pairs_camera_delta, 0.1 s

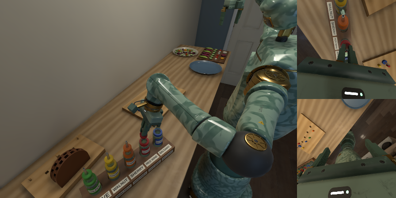R 500 -477 914, 2 79 61, 93 -23 27, 110. L -19 129 591, -26 82 50, -36 -57 74, 9. Base. Camera 653, -2 -79 -61

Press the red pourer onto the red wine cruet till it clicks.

R: position x=+0 y=+0 z=+0 | L: position x=+0 y=+1 z=+1 grip=-9 | base forward=+0 left=+0 turn_left=+0.0
